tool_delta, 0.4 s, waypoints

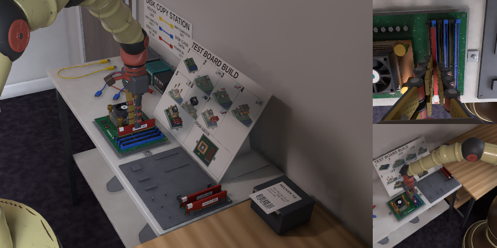R -125 760 1157, 1 100 1, 51 0 -86, 5. Camera 830, 2 55 83, 100 -4 0

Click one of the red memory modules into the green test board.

R500501510500500500495
